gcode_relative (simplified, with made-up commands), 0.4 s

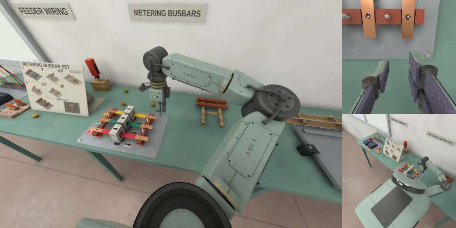R 624 152 112, 0 0 -100, 100 1 0, 29. Base. Head 12 45. Camera 236 17 501, 69 15 -71, 21 -98 0

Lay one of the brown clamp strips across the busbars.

G91 G1 X74.7 Y-83.4 Z0.3
